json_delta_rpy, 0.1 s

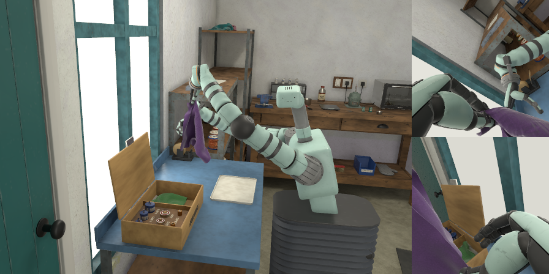R 652 -64 279, -43 75 -50, 87 50 1, 40, tips 12 13 104, 18 66 106, 4 66 105. L 613 26 454, 23 -24 -94, -33 89 -31, 0, tips 13 -33 106, 18 -41 105, 6 -42 107. Base. Camera 291 1589 758, 16 -95 -28, -98 -17 3

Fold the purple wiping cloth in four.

{"right": {"position": {"x": -2.8, "y": 4.6, "z": -3.6}, "grip": 0.50}}
